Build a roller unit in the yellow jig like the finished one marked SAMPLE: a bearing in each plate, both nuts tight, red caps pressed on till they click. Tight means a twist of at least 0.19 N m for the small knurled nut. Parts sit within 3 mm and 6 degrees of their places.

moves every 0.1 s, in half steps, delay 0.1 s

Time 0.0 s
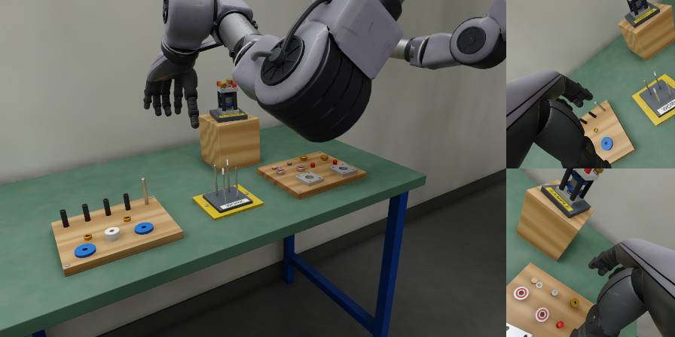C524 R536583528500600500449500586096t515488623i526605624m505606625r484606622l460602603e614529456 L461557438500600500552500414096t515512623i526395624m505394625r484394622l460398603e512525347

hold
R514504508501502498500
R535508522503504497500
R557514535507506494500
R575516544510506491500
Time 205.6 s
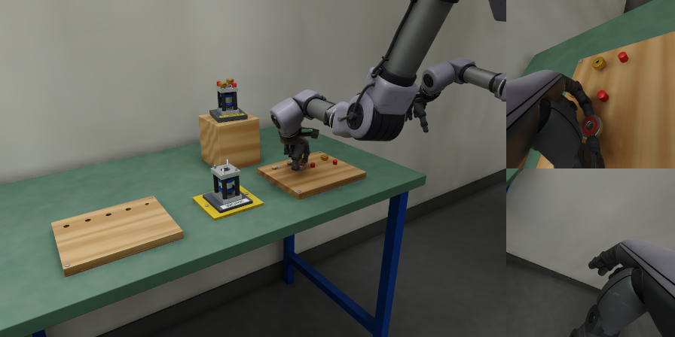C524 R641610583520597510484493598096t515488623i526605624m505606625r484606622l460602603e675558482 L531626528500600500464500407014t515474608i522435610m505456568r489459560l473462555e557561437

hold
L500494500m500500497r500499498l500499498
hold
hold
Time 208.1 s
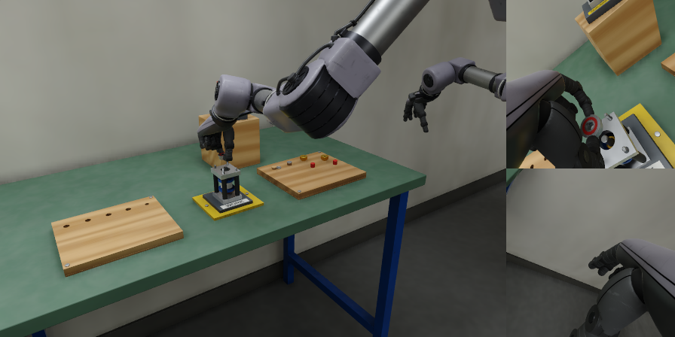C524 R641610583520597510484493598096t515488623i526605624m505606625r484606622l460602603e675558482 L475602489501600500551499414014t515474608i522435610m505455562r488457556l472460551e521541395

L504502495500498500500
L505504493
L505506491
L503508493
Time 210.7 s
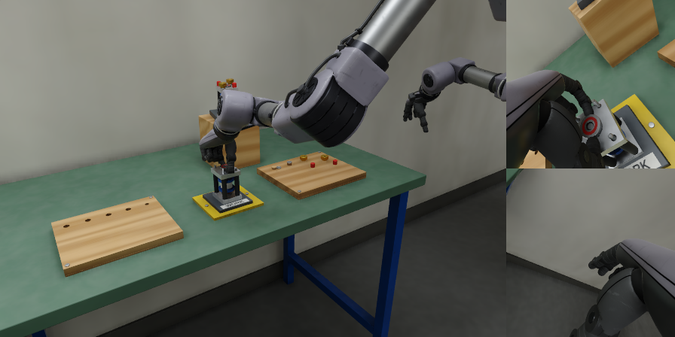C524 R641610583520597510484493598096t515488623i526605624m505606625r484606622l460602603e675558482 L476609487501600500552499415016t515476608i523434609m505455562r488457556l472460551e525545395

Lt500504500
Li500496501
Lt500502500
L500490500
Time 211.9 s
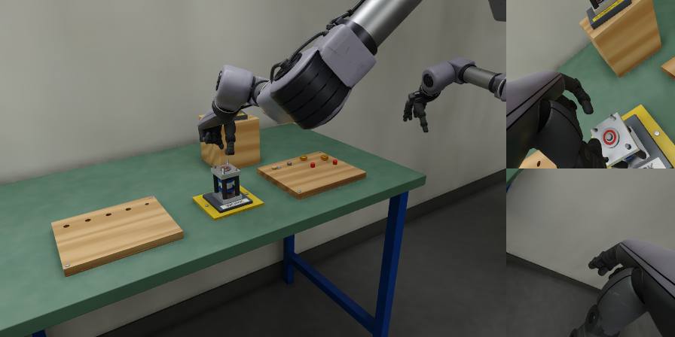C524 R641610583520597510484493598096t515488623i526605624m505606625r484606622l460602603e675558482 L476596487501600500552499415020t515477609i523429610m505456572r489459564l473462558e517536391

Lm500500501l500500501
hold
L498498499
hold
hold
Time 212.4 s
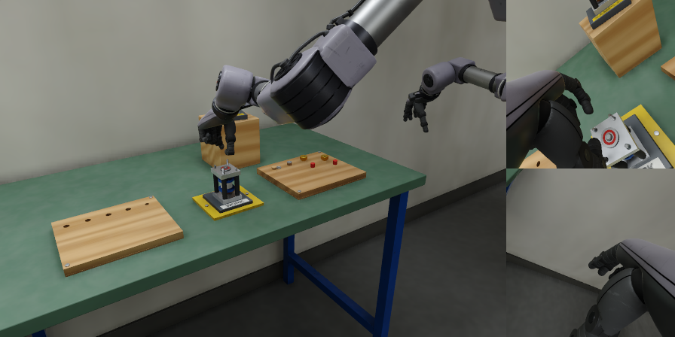C524 R641610583520597510484493598096t515488623i526605624m505606625r484606622l460602603e675558482 L476596487501600500552499415020t515477609i523429610m505456574r489460566l473462560e517536391

hold
L515498516500502500500t500499500i500502500
L533498536500506500500i500501500
L550506555500510500500t500497499i500503499m500500499l500500499
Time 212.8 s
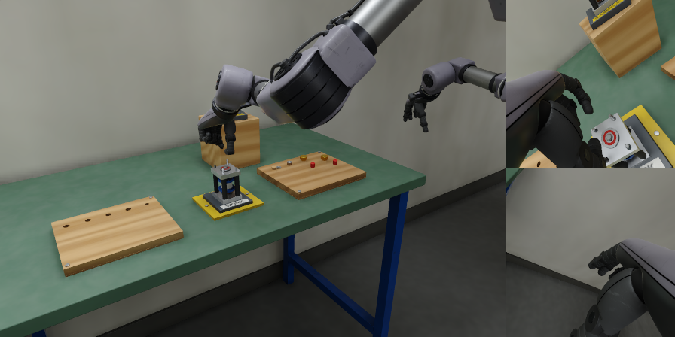C524 R640610583520598510484493598096t515488623i526605624m505606625r484606622l460602603e675558482 L477596488501600500552499414019t515477609i523430610m505456574r489460566l473462560e518537392

L561516566500514500500t500499500i500501500m500500501l500501500
L565524572500516500500m500500501
L567528572500516500500t500498499i500503499m500500499l500500499
L567530572499516502500t500501500i500501500m500500499l500499500
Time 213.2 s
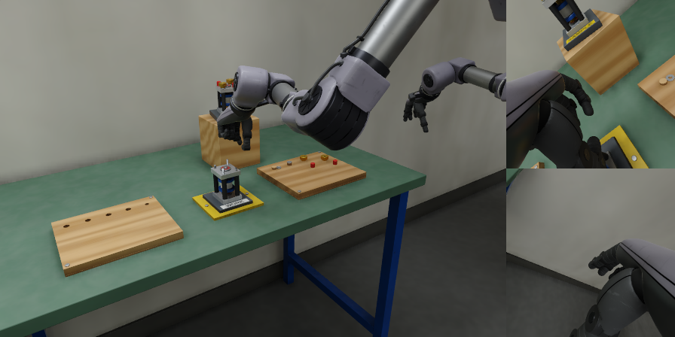C524 R641610583520597510484493598096t515488623i526605624m505606625r484606622l460602603e675558482 L489599502501600500543499410017t515475609i523432610m505456575r489460566l473463559e530551404

L565532572499516502500t500500499i500501500
L565534572500516500500t500497499i500503499m500500499r500500499l500500499
L562534568500516500500t500500501i500500501m500500501r500500501l500500501
L562536568502516501500t500498500i500502500m500501500r500500499l500501500
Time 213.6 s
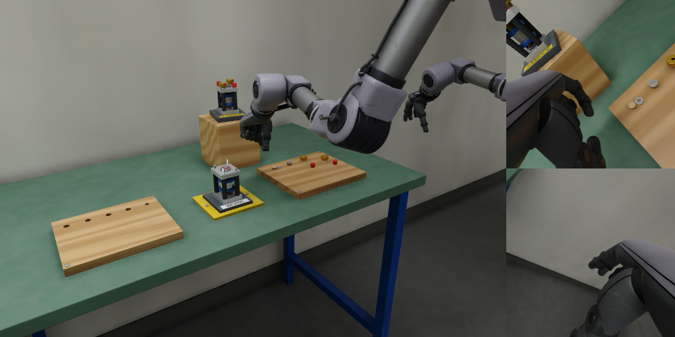C524 R641610583520597510484493598096t515488623i526605624m505606625r484606622l460602603e675558482 L503606517500600499532499405014t516474608i523434609m505456573r489460566l473462559e546559422

L562538568502516501500t500500501i500499501m500500501r500500501l500500501
L561542566500516500500i500499500
L556542562500514500500
L544538549502510501500
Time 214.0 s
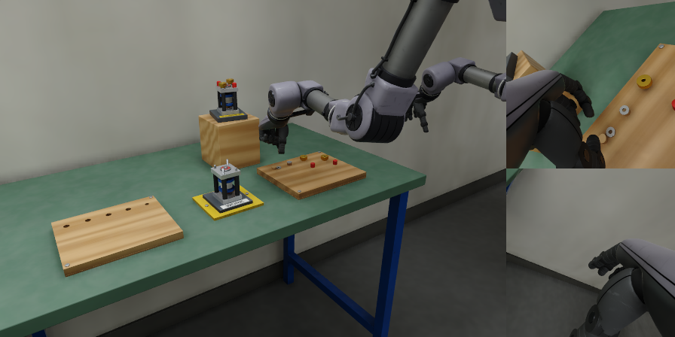C524 R641610583520597510484493598096t515488623i526605624m505606625r484606622l460602603e675558482 L516615532500600499520499402013t515473608i523434610m505457574r489460566l473462560e557561437

L532532534
L516520515
L505506504500500500500
L498500499
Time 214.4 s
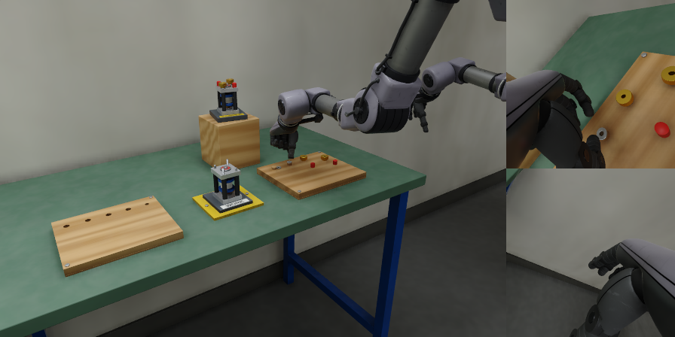C524 R641610583520597510484493598096t515488623i526605624m505606625r484606622l460602603e675558482 L524621540500600500515500401014t515473609i523433610m505456574r489460566l473462560e562559445

hold
L498502499
L498514499
L498524499
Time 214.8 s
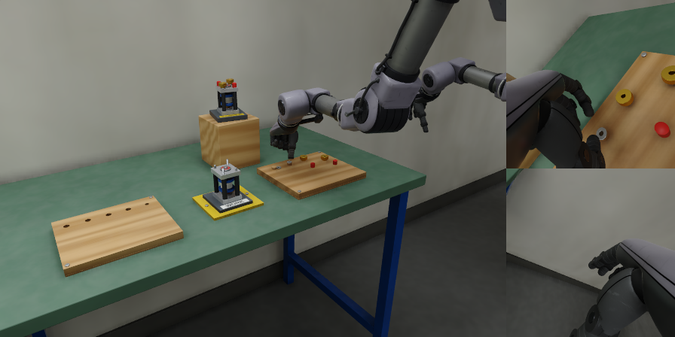C524 R641610583520597510484493598096t515488623i526605624m505606625r484606622l460602603e675558482 L523621540500600500515500401014t515473609i523433610m505456574r489460566l473462560e562559446

L498526499
L500522500
L500514500499500502500
hold
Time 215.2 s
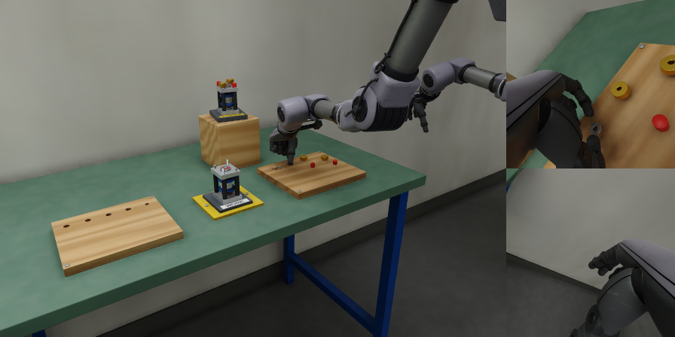C524 R641610583520597510484493598096t515488623i526605624m505606625r484606622l460602603e675558482 L523627540500600500515500401014t515473609i523433610m505456574r489460566l473462560e562559447

hold
hold
Lt500497500i500503500
Lt500495500i500505500
hold
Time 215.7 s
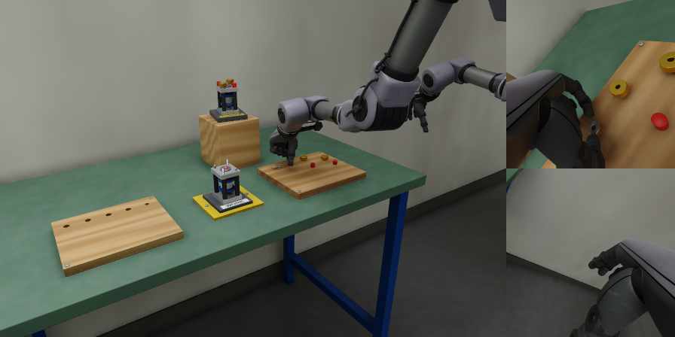C524 R641610583520597510484493598096t515488623i526605624m505606625r484606622l460602603e675558482 L523627540500600500515500401011t516472609i523435610m505456574r489460566l473462560e562559447

Li500505500
Li500505500
Lt500498500i500505500
Lt500497500i500505500
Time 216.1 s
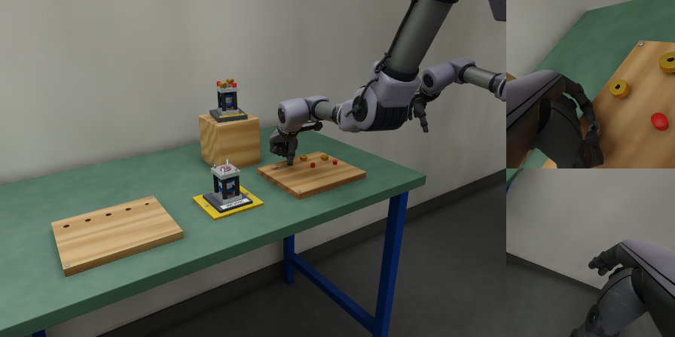C524 R641610583520597510484493598096t515488623i526605624m505606625r484606622l460602603e675558482 L523627540500600500515500401005t516468609i522442610m505456574r489460566l473462560e562559447

Lt500500499i500501499
Lt501497498i500503498m500500498r500500498l500500498
Lt501496497i500503497m500500497r500500497
Lt501494498i500505498m500500497r500500497l500500497
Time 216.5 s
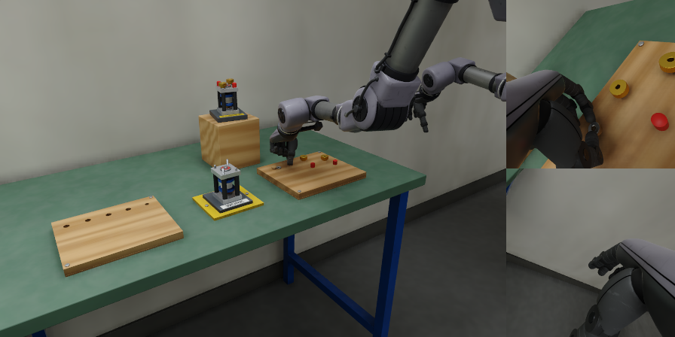C524 R641610583520597510484493598096t515488623i526605624m505606625r484606622l460602603e675558482 L523627540500600500515500401004t515469608i522443609m505456573r489460565l473462559e562559447

Lm500500497r500500497
L500496500m500500497r500500497l500500498
L500488500m500500497r500500497l500500498
L500478500m500500497r500500497l500500498
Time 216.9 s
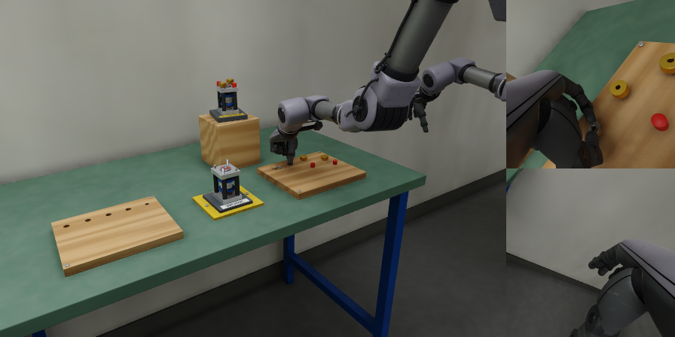C524 R641610583520597510484493598096t515488623i526605624m505606625r484606622l460602603e675558482 L523626540500600500515500401004t515468609i522443610m505456569r489460561l473462556e562559447

L498474499
L500478500m500500497r500499497l500499498
L500488500
Lm500500497r500499498l500499498
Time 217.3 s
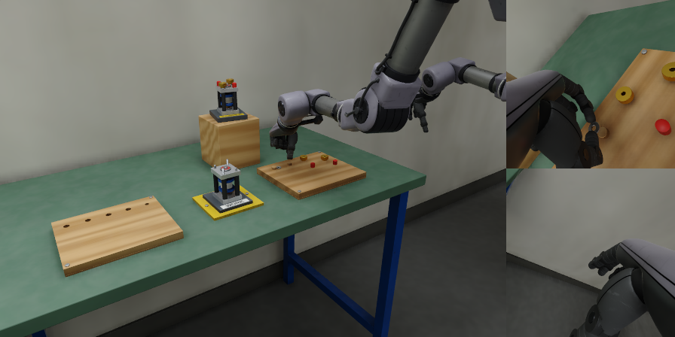C524 R641610583520598510484493598096t515488623i526605624m505606625r484606622l460602603e675558482 L523622540499600500515500401004t515468609i522443610m505456566r488459558l473462553e562559446

hold
Lm500499498r500499499l500499498
L491492495500496500500
L479476481500490500500
L462466464500480500500
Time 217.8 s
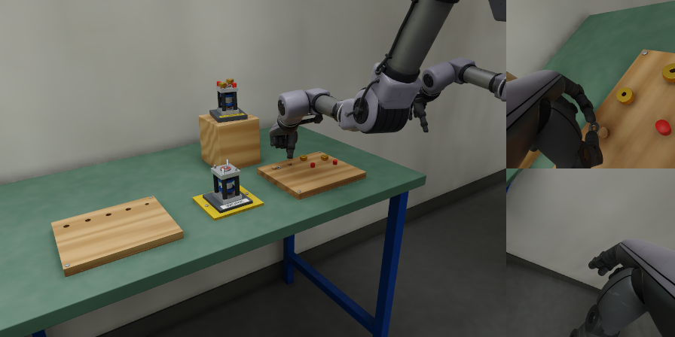C524 R641610583520597510484493598096t515488623i526605624m505606625r484606622l460602603e675558482 L522621539500600500516500401004t515468609i522443610m505455563r488458556l472460551e562559445

L447462448500468500500
L436462437501462498500
L433464434500460500500
L429466433500458500500
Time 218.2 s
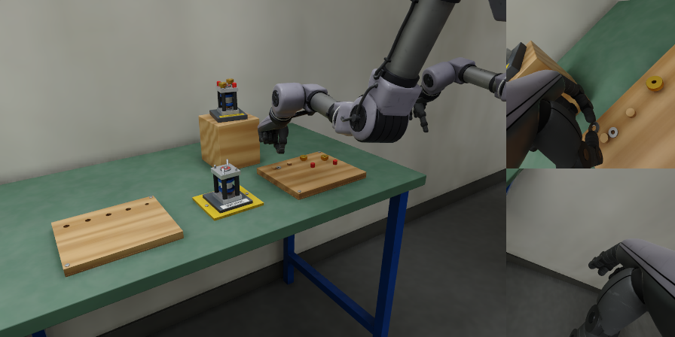C524 R641610583520598510484493598096t515488623i526605624m505606625r484606622l460602603e675558482 L512613529500600500537500407004t515468609i522443610m505455562r488458556l472460551e557561435

L432470436500458500500
L429470433498458499500
L429474433498458499500
L429476433500458500500
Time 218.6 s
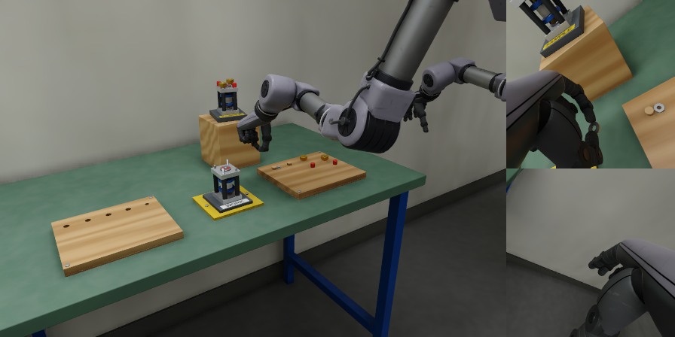C524 R641610583520598510484493598096t515488623i526605624m505606625r484606622l460602603e675558482 L497606514500600500564500423004t515468609i522443610m505455562r488458556l472460551e549561423

L428478430500458500500
L433486434500464500500
L446496450499476502500
L462504464497484501500
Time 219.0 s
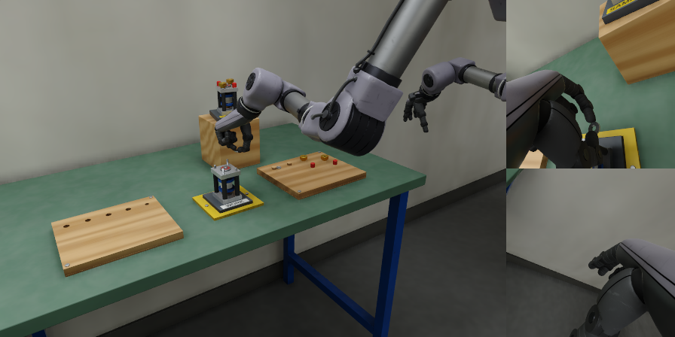C524 R641610583520598510484493598096t515488623i526605624m505606625r484606622l460602603e675558482 L482601500501600501584500445004t515468609i522443610m505455562r488458556l472460551e538556412

L481504482
L492502493500498500500
hold
hold
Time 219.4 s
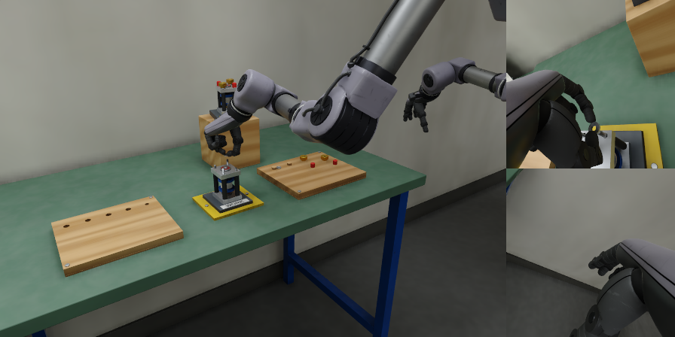C524 R641610583520597510484493598096t515488623i526605624m505606625r484606622l460602603e675558482 L476602495500600500588500452004t515468609i522443610m505455562r488458556l472460551e534554409

hold
hold
hold
L502500501
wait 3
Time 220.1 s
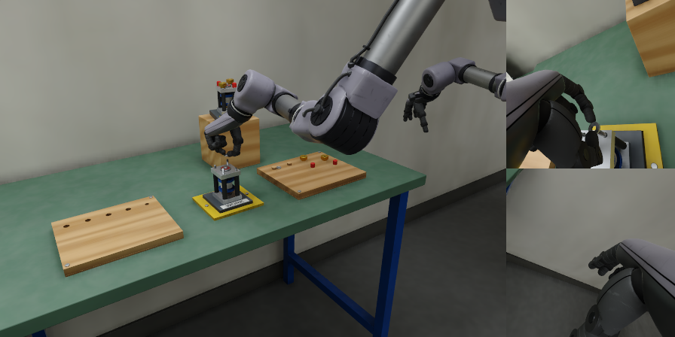C524 R641610583520597510484493598096t515488623i526605624m505606625r484606622l460602603e675558482 L477602495500600500588500452004t515468609i522443610m505455562r488458556l472460551e535554409

L501502498
L501506498
L501510498
L500512500
L500512500
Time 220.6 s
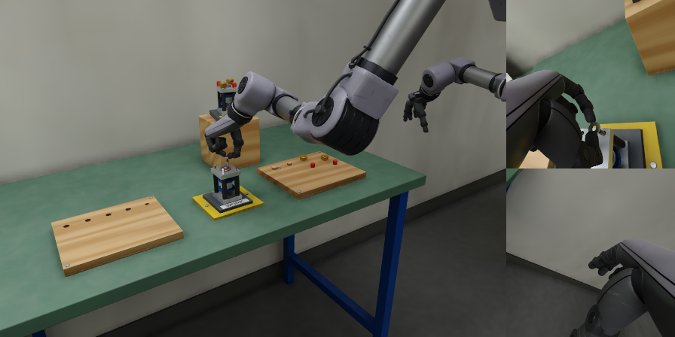C524 R641610583520597510484493598096t515488623i526605624m505606625r484606622l460602603e675558482 L477604494500600500587500452004t515468609i522443610m505455562r488458556l472460551e535554409

L500510500
L500510500
L500512500
L500512500
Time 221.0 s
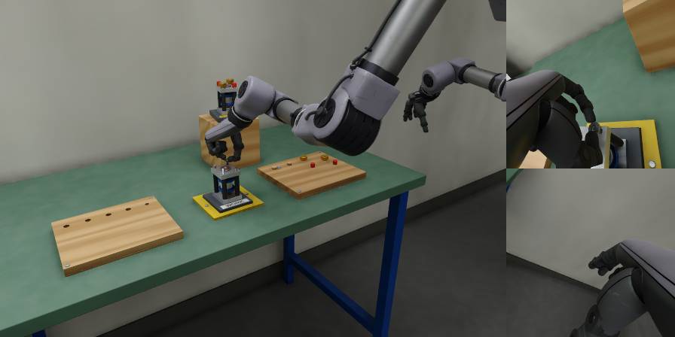C524 R641610583520597510484493598096t515488623i526605624m505606625r484606622l460602603e675558482 L477606494500600500587500452004t515468609i522443610m505455562r488458556l472460551e536555409

L500512500
L500510500
L500510500
L500508500
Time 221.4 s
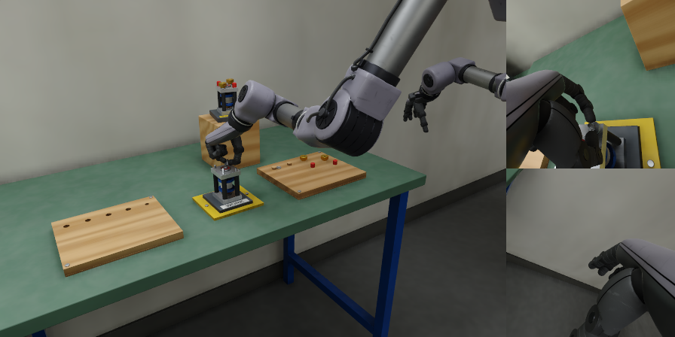C524 R641610583520597510484493598096t515488623i526605624m505606625r484606622l460602603e675558482 L477608494500600500587500452004t515468609i522443610m505455562r488458556l472460551e537555410

hold
L501502498
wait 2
Lt501497499i500503499
Lt500501500i500501500
Li500499500
Lt500501500
Lt500501500i500498500
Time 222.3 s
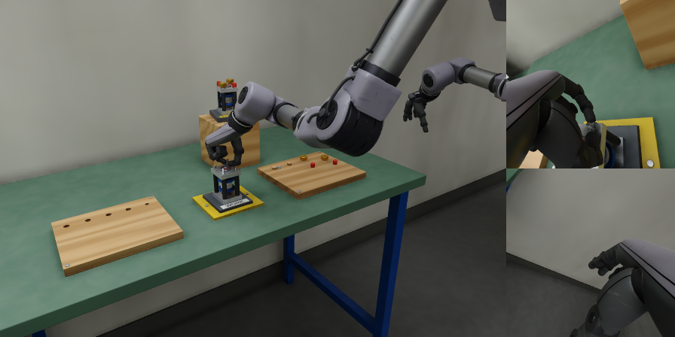C524 R641610583520597510484493598096t515488623i526605624m505606625r484606622l460602603e675558482 L477609494500600500588500452005t515469609i522443610m505455562r488458556l472460551e537556410

L500502500t500502500i500498500
Lt500507501i501495500m500500501
Lt500509501i501492500m500501505r500502505l500501504
Lt500509500m500502507r500503506l501502506
Lt500506500i500497500m500501507r500501507l500502506
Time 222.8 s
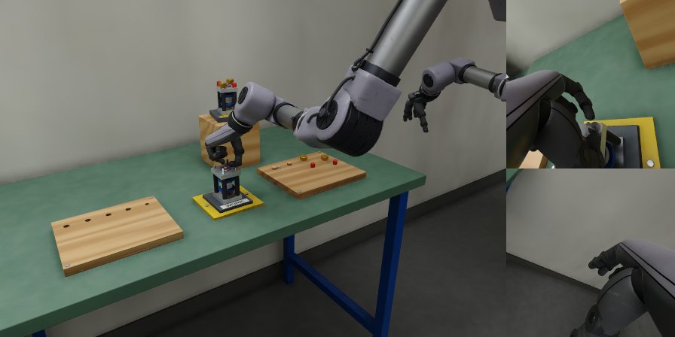C524 R641610583520597510484493598096t515488623i526605624m505606625r484606622l460602603e675558482 L477609494500600500588500452013t515473608i522437610m505456564r488458557l472461552e537556410

Lm500500506r500500505l500501504
Lt500501500r500500504l500500503
Lt500499500m500500503
hold
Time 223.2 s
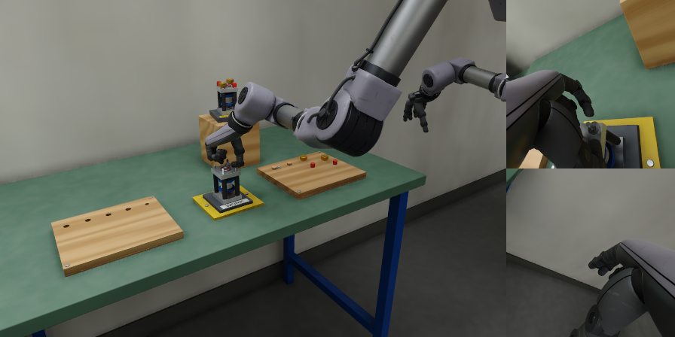C524 R641610583520597510484493598096t515488623i526605624m505606625r484606622l460602603e675558482 L477609494500600500588500452019t515479608i523433610m505457573r489460565l473463558e537556410

Lt500499500
Lt500499501
L500486500t500498501
L500460500
L510452512500502500500t500498500
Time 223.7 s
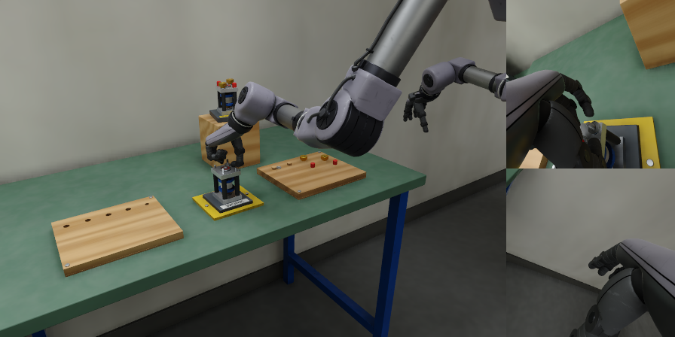C524 R641610583520597510484493598096t515488623i526605624m505606625r484606622l460602603e675558482 L477608494500600500588500452017t516477609i523434610m505457574r489460566l473462559e537555410

L533464536500508500500t500498500
L555488557500514500500
L567514570500518500500
L569532573500520500500
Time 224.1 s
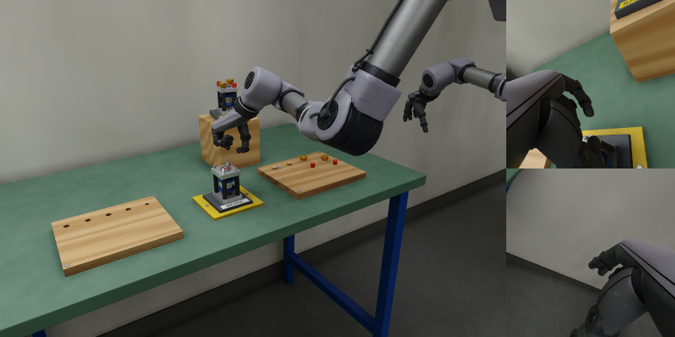C524 R641610583520597510484493598096t515488623i526605624m505606625r484606622l460602603e675558482 L483601501500600500585500447015t516475609i523434610m505457574r489460566l473462559e540557414

L567538570500522500500
L566540570500522500500
L567542570500522500500
L566546568500522500500
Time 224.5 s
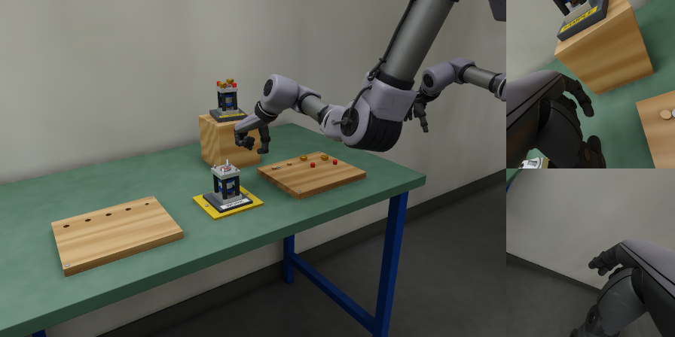C524 R641610583520597510484493598096t515488623i526605624m505606625r484606622l460602603e675558482 L498609516500600500575500434014t516474609i523434610m505457574r489460566l473462559e553561428

L564550567502520501500
L555548557502516501500
L539542538500512500500
L522532521
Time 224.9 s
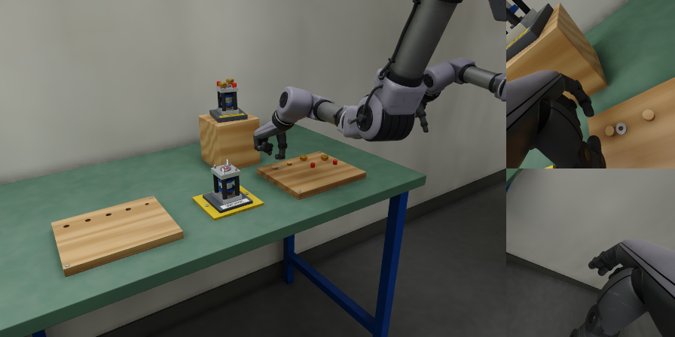C524 R641610583520597510484493598096t515488623i526605624m505606625r484606622l460602603e675558482 L511619531500600500565500424014t516474609i523434610m505457574r489460566l473462559e563561440

L507514509
hold
hold
hold
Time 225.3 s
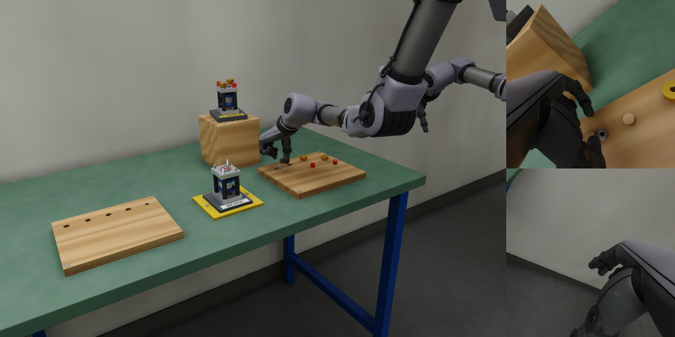C524 R641610583520597510484493598096t515488623i526605624m505606625r484606622l460602603e675558482 L514623534500600500563500422014t516474609i523434610m505457574r489460566l473462559e565560443

hold
L500502500
L500504500
L503508499502502501500
L503510499
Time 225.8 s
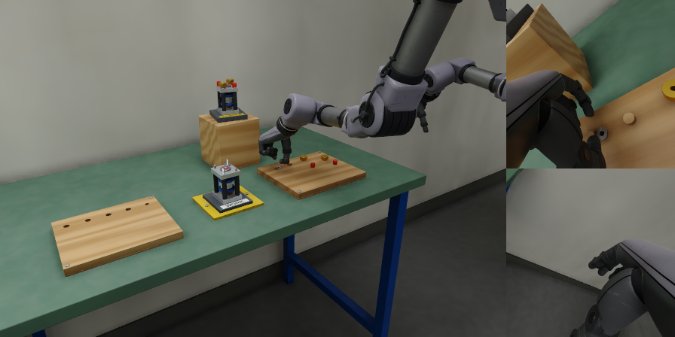C524 R641610583520597510484493598096t515488623i526605624m505606625r484606622l460602603e675558482 L514624534500600500563500422014t516474609i523434610m505457574r489460566l473462559e565560443

L501512498
L500510500
L500510500
L500512500
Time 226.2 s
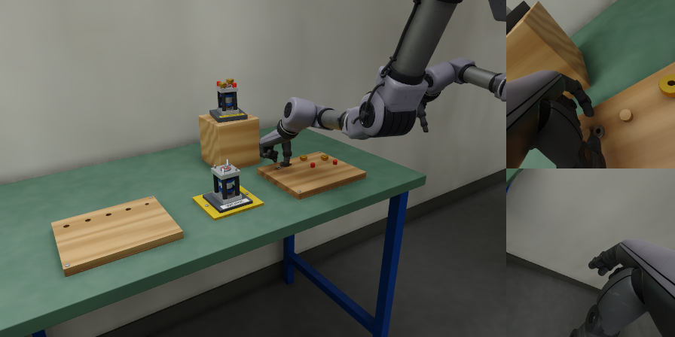C524 R641610583520597510484493598096t515488623i526605624m505606625r484606622l460602603e675558482 L514626534500600501562501422014t516474609i523434610m505457574r489460566l473462559e565560443

L499510502
L499510502
L500510500
L500510500
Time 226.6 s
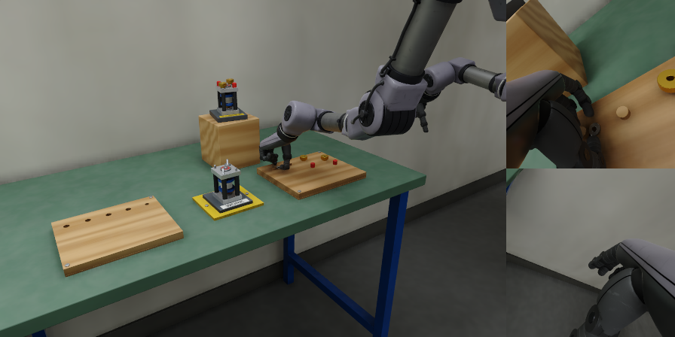C524 R641610583520597510484493598096t515488623i526605624m505606625r484606622l460602603e675558482 L514628534500600500562501422014t516474609i523434610m505457574r489460566l473462559e565560444

L500508500
L500500500
Lt500499500
hold
hold
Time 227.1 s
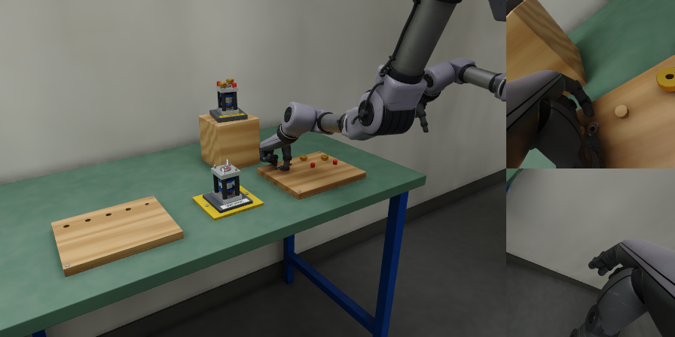C524 R641610583520597510484493598096t515488623i526605624m505606625r484606622l460602603e675558482 L514629534500600501562501422013t516473608i523434610m505457574r489460566l473462559e565560444

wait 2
Li500501500
Lt500496500i500505500
L500502500
Lt500496500i500505500
L501504498i500505500
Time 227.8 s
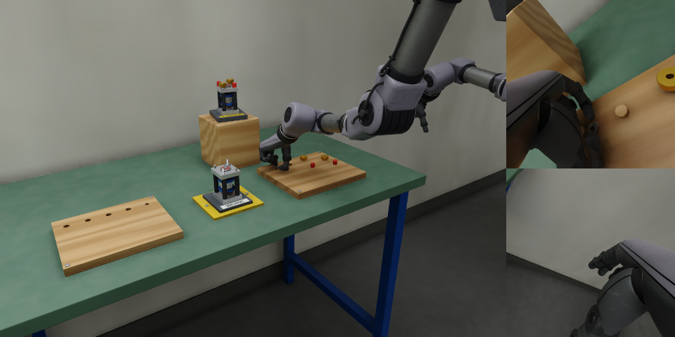C524 R641610583520597510484493598096t515488623i526605624m505606625r484606622l460602603e675558482 L514629534500600501562501422008t516470608i522438609m505457574r489460566l473462559e565560444

L501504498t500498500i500505500
Lt500498500i500505500
Lt500501500i500501500
Lt500498499i500502498m500500499r500500499l500500499
Lt500497499i500503498m500500497r500500497l500500497
Lt500496499i499504498
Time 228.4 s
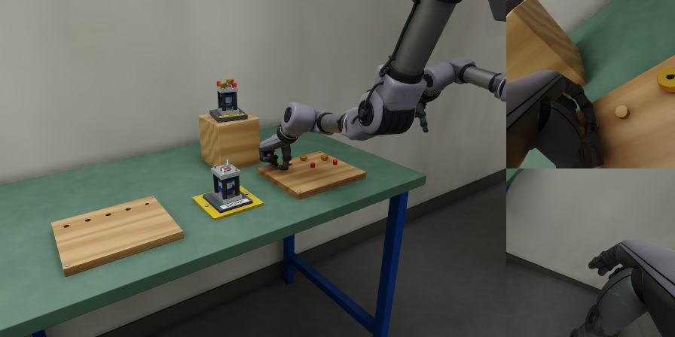C524 R641610583520597510484493598096t515488623i526605624m505606625r484606622l460602603e675558482 L514629534500600501562501422005t516469608i522443609m505457574r489460566l473462559e565560444

Lm500500497r500500497l500500498
Lm500500497r500500497l500500498
Lm500500497l500500498
Lm500500497r500499498l500499498
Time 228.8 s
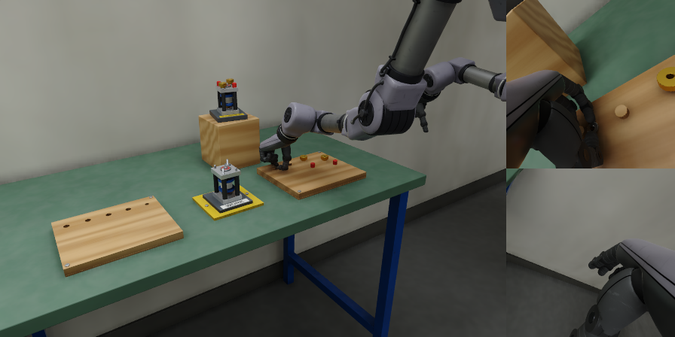C524 R641610583520597510484493598096t515488623i526605624m505606625r484606622l460602603e675558482 L514629534500600501562501422004t515469608i522443609m505457570r489460562l473462556e565560444

hold
Lm500499498r500499498l500499499
hold
L501496498
L501486498
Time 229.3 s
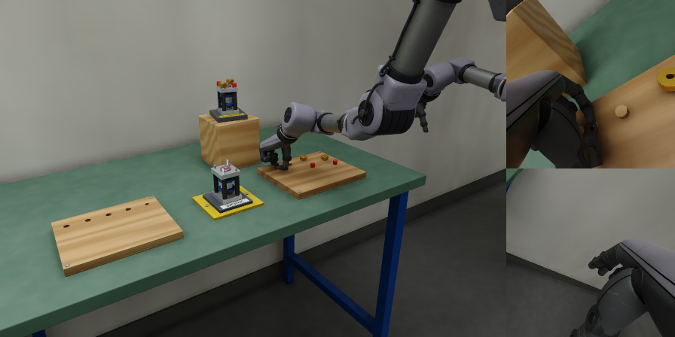C524 R641610583520597510484493598096t515488623i526605624m505606625r484606622l460602603e675558482 L514629534500600501562501422005t515469608i522443609m505456566r488459559l473461554e565560444

L500478500t501495498i499505498m500500499r500499499l500499499
L499472502
L500480500t501494498m500499498r500499498l500499498
hold
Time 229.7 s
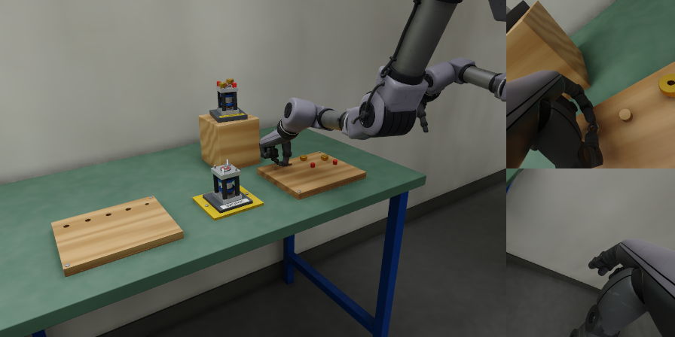C524 R641610583520597510484493598096t515488623i526605624m505606625r484606622l460602603e675558482 L514625534500600501562501422005t515469608i522443610m505456565r488458558l472460553e565561443

hold
hold
L489482485501496498500
L474464467501494498500
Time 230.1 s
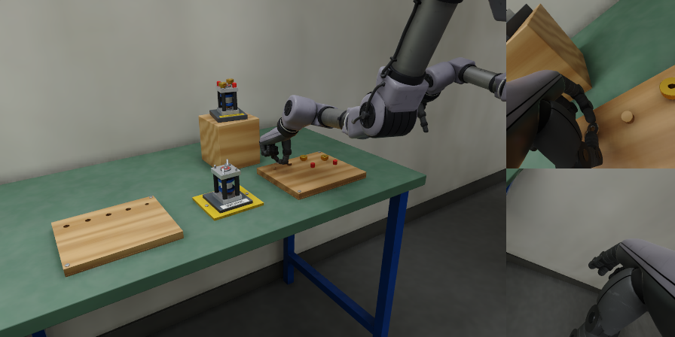C524 R641610583520597510484493598096t515488623i526605624m505606625r484606622l460602603e675558482 L514624534500600501562501422005t515469608i522443610m505455564r488458556l472460551e565561443

L459454446498488499500
L449452431498484499500
L444452423500482500500
L439454419500482500500
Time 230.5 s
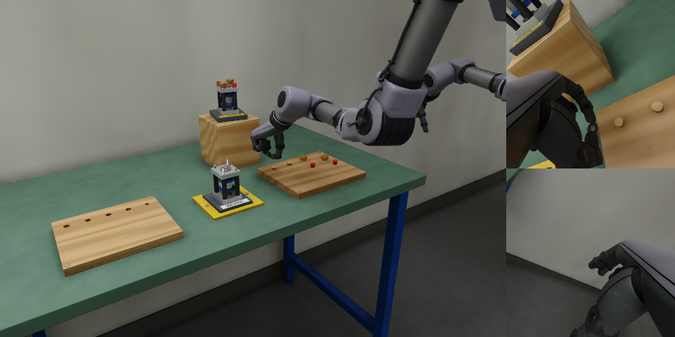C524 R641610583520598510484493598096t515488623i526605624m505606625r484606622l460602603e675558482 L506615523500600501569500427005t515469608i522443610m505455564r488458556l472460551e560562432

L440458422498482499500
L441460420498482499500
L441466420498482499500
L439468417498482499500
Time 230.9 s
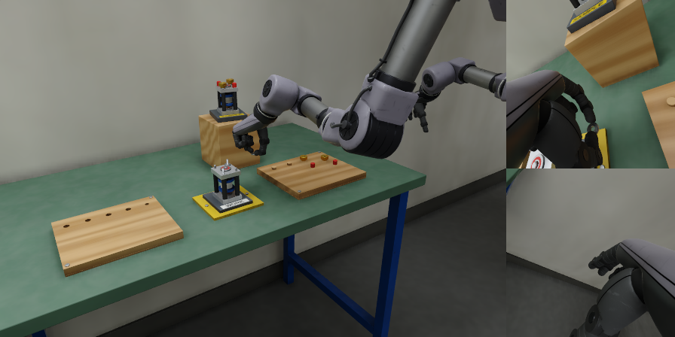C524 R641610583520598510484493598096t515488623i526605624m505606625r484606622l460602603e675558482 L493606505500600500578500437005t515469608i522443610m505455564r488458556l472460551e548560416

L436472416500482500500
L438480416500484500500
L449498431498488499500
L462514449498492499500
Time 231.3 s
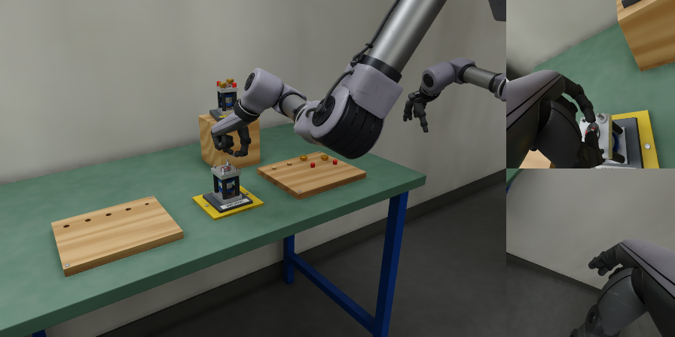C524 R641610583520598510484493598096t515488623i526605624m505606625r484606622l460602603e675558482 L480600487500600500585500448005t515469608i522443610m505455564r488458556l472460551e532550398

L479516471500494500500
L490508486
hold
hold
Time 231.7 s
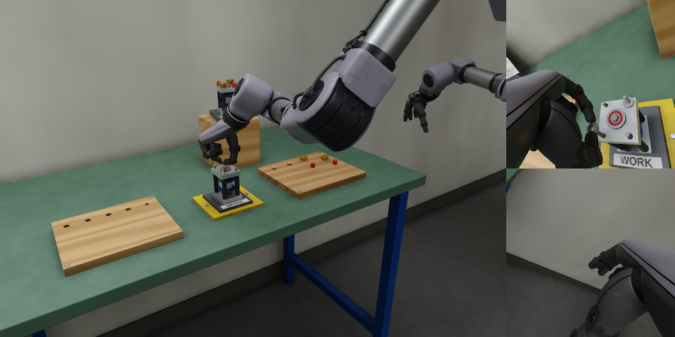C524 R641610583520598510484493598096t515488623i526605624m505606625r484606622l460602603e675558482 L475602480501600500588499452005t515469608i522443610m505455564r488458556l472460551e527545392

L500500500
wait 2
L500502500t502494498i499506497m500500499r500499499
L501506498
L503510499
